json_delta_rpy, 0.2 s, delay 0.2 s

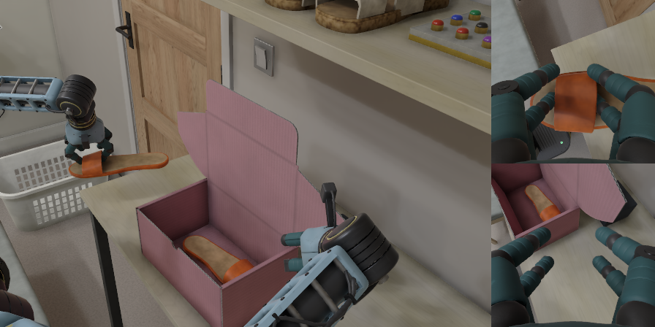R 534 -335 1169, 39 66 -65, 86 -51 0, 45, tips 19 -30 131, 19 31 131, -19 31 131, -19 -31 131. L 465 339 1058, 21 42 -89, 90 -44 0, 27, tips 19 22 131, 19 -21 131, -19 -24 132, -19 24 131. Base. Camera 34 -775 1741, 54 66 -53, 77 -63 0

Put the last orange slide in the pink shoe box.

{"right": {"grip": 0.41}, "left": {"position": {"x": 2.9, "y": -35.5, "z": 22.4}, "rotation": {"roll": 0.3, "pitch": 0.1, "yaw": -8.0}, "middle": {"middle_x": 0.0, "middle_y": 1.0, "middle_z": 0.0}}}
